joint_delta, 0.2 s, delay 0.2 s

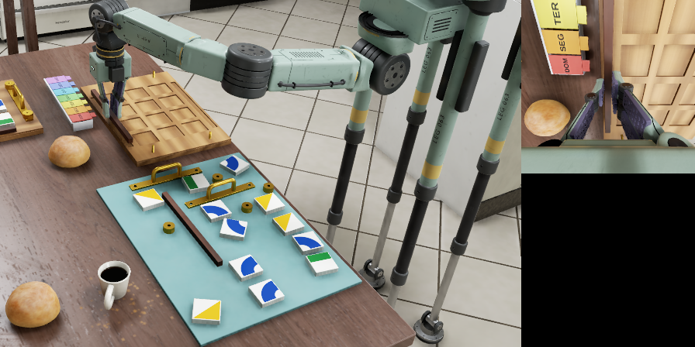R joints -2 98 92 74 81 90 22, 729 -354 51, 0 0 -100, -100 6 0, 11. Torso joints 574. Base. Camera 1369 1023 986, -51 -63 -59, -82 57 11

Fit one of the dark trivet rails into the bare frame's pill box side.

R498492506504506491494496 B500500500
